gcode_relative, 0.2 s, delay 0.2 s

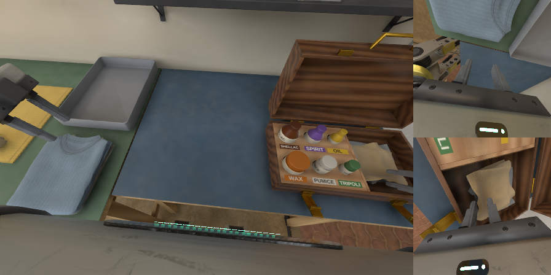R 289 -491 54, 50 -1 -87, 87 -1 50, 23. L 292 366 189, 0 -34 -94, 100 -1 0, 45. Base. Head 5 58. Camera 109 6 482, 53 5 -85, 9 -100 0

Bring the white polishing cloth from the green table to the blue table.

T1 G91 G1 X-1.5 Y-0.9 Z19.5 A0.3 B1.9 C0.0 S26.9
